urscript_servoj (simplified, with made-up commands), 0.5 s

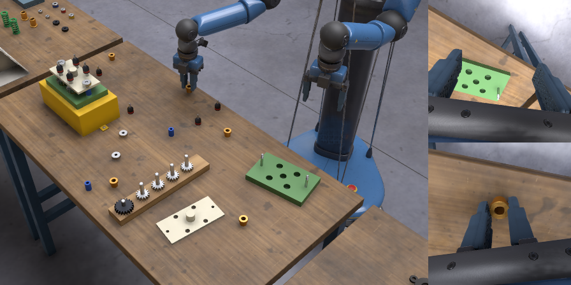R joints 34 12 77 0 -89 -34, 439 -452 34, 0 0 -100, 0 100 0, 25. L joints -21 23 91 0 -115 21, 530 45 202, 0 0 -100, 0 100 0, 94. Torso joints 831. Base. Camera 1810 304 1215, -66 -32 -68, -43 90 0
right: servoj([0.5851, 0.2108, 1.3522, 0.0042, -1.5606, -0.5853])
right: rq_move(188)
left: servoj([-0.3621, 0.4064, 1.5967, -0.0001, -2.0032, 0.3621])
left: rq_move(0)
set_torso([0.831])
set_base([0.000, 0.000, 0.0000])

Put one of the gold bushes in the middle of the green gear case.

right: servoj([0.4513, 0.1136, 1.6217, 0.0042, -1.7344, -0.4508])
right: rq_move(255)
